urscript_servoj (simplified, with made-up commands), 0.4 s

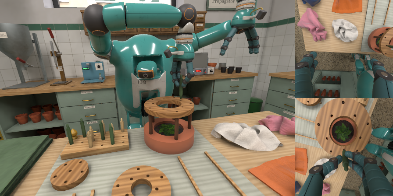R joints 111 25 -76 87 -73 89 65, 387 81 1044, -4 0 -100, -94 -34 4, 4, tips 0 -11 145, 12 10 146, -12 9 147. L joints 98 92 -60 110 -66 106 -45, 370 337 1157, 0 0 -100, 0 -100 0, 126, tips 0 75 145, 12 -74 147, -12 -74 147. Torso joints 481. Base. Camera 900 -151 1160, -94 17 -30, 19 98 -4
right: servoj([1.9446, 0.4351, -1.3328, 1.5170, -1.2818, 1.5562, 1.1375])
right: rq_move(247)
right: set_thumb([0.000, -0.011, 0.145])
right: set_index([0.012, 0.010, 0.146])
right: set_middle([-0.012, 0.009, 0.147])
left: servoj([1.7152, 1.6090, -1.0526, 1.9217, -1.1477, 1.8528, -0.7790])
left: rq_move(0)
left: set_thumb([0.000, 0.075, 0.145])
left: set_index([0.012, -0.074, 0.147])
left: set_middle([-0.012, -0.074, 0.147])
set_torso([0.481])
set_base([0.000, 0.000, 0.0000])

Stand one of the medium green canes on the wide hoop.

right: servoj([1.9123, 0.4293, -1.3560, 1.5368, -1.3135, 1.5233, 1.1461])
right: rq_move(255)
right: set_thumb([0.000, -0.008, 0.144])
right: set_index([0.012, 0.008, 0.146])
right: set_middle([-0.012, 0.006, 0.146])
